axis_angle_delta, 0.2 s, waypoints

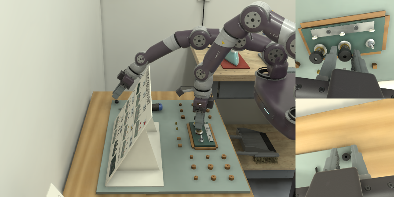R 746 -293 57, 59 0 -81, 1 -100 0, 27. L 387 5 73, 1 0 -100, 31 95 1, 31. Base. Camera 603 1220 781, -1 -90 -44, -100 1 0

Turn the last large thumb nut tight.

right position: 0.0 0.0 0.0
left position: 0.0 0.1 0.0; rotation: -0.01 0.00 1.00 17.7
base: 0.0 0.0 0.0
